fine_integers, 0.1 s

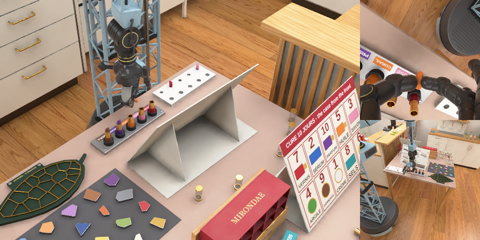R 409 -367 907, -1 7 -100, -56 83 7, 4, tips 0 -16 158, 30 95 176, 0 11 160, -30 94 177. Base. Camera 1425 -1145 1982, -52 52 -68, 69 72 2
40883,-36669,90740,-9185,29905,1141,446,0,-1646,15791,3034,9473,17649,0,1130,15994,-3034,9412,17660,0,0,0

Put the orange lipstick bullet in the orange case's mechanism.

41186,-37090,91024,-11013,30279,671,0,0,-1260,15588,3034,9464,17656,0,535,15685,-3034,9404,17667,-14,-2,2
